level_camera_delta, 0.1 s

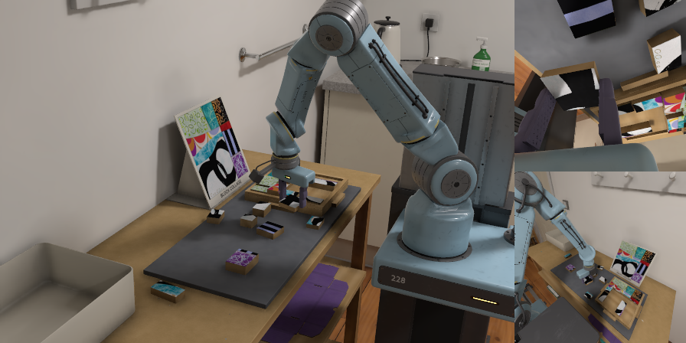R 88 660 1480, 4 100 8, -78 -2 63, 49. Camera 757, 1 37 93, 100 -3 0

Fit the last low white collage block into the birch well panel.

R514502555496488501490
